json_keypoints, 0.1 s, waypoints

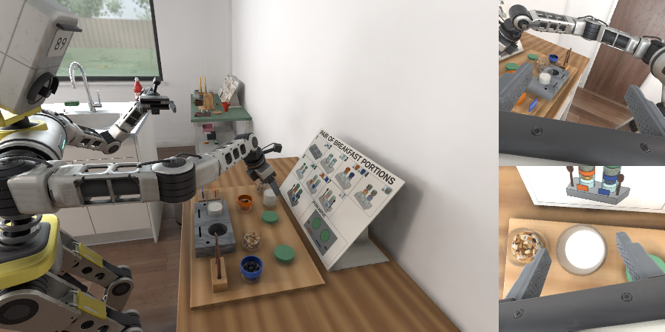R 687 -191 88, 49 -1 -87, -3 -100 0, 78. L 409 183 312, -8 -99 -7, -99 7 8, 110. Base. Camera 226 -802 544, 47 77 -44, 86 -51 2
{"right": {"points": [627.4, -189.2, 192.6, 687.9, -141.5, 88.3, 685.3, -239.7, 88.1]}, "left": {"points": [418.4, 302.6, 320.0, 344.3, 188.1, 316.7, 473.5, 178.5, 306.5]}, "base": [0.0, 0.0, 0.000]}

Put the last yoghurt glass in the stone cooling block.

{"right": {"points": [628.9, -190.1, 182.5, 689.6, -142.5, 78.2, 687.0, -240.8, 78.2]}, "left": {"points": [418.4, 302.7, 320.0, 344.2, 188.2, 316.8, 473.5, 178.5, 306.6]}, "base": [-0.1, 0.0, 0.000]}
